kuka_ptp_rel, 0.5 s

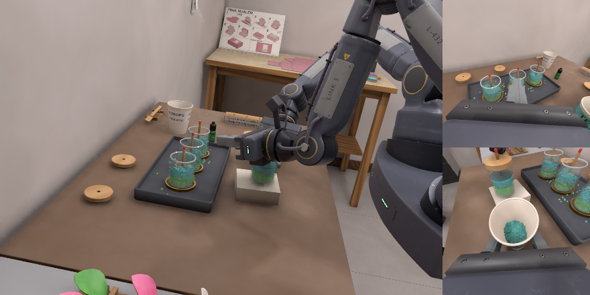R joints 64 60 45 112 -8 27 -105, 420 -174 30, 21 78 -59, 97 -26 0, 54. L joints -44 66 -34 121 -8 -70 14, 531 -15 126, 84 -48 -27, -50 -87 -1, 0. Torso joints 556. Base. Camera 454 824 462, 9 -92 -39, -98 -14 12

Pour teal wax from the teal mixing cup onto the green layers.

R: PTP_REL {A1 0.03, A2 0.17, A3 0.08, A4 -0.14, A5 0.06, A6 0.16, A7 0.01}
R: GRIP(99.9)
